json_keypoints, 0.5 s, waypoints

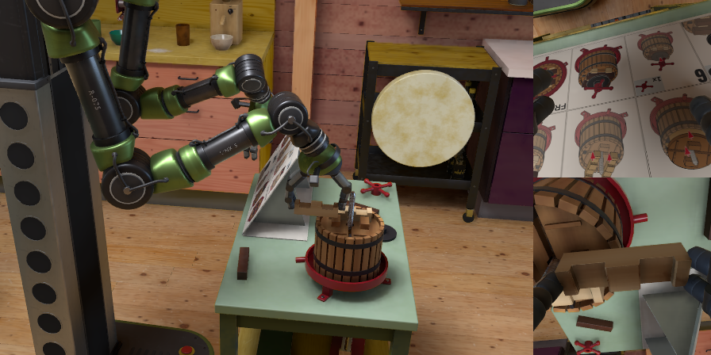R 527 -43 212, -1 19 -98, -100 -3 1, 92, tips 0 -53 145, 12 55 146, -12 55 147. L 337 299 186, 0 0 -100, 26 96 0, 106, tips 0 62 145, 12 -61 147, -12 -61 147. Base. Camera 606 -1233 856, -14 89 -44, 99 17 2
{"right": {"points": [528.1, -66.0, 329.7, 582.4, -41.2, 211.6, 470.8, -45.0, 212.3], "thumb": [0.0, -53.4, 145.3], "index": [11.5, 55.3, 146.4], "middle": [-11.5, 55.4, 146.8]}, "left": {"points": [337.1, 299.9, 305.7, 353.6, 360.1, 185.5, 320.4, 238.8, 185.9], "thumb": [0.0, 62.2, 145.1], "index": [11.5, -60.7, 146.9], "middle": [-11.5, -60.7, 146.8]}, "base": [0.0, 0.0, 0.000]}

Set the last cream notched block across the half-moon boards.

{"right": {"points": [606.0, -73.1, 323.5, 653.3, -48.8, 205.5, 556.2, -52.9, 205.8], "thumb": [0.0, -42.1, 146.4], "index": [11.5, 45.7, 146.8], "middle": [-11.5, 45.7, 147.8]}, "left": {"points": [337.1, 300.1, 305.6, 353.6, 360.6, 185.4, 320.3, 238.8, 185.9], "thumb": [0.0, 62.5, 145.0], "index": [11.5, -61.0, 146.8], "middle": [-11.5, -60.5, 146.7]}, "base": [0.0, 0.1, 0.000]}
